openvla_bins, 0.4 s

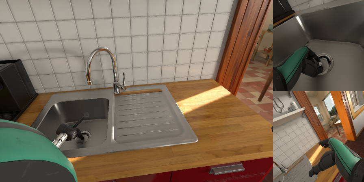R 339 50 317, -51 -11 85, 78 -49 40, 96, tips 15 -12 123, 21 106 124, 4 106 125, -13 107 122, -28 104 102. L -314 257 811, 25 66 71, 75 33 -57, 7, tips 15 -30 124, 16 -61 125, 6 -43 73, -10 -40 65, -21 -40 58. Camera 1406, -3 -85 -52

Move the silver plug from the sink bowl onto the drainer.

128 128 128 128 128 128 255 128 128 128 128 128 128 128 128 128 128 128 128 128 128 128 128 119 122 128 128 128 0 128 125 127 129 131 127 128 128 126 128 128 126 129 128 126
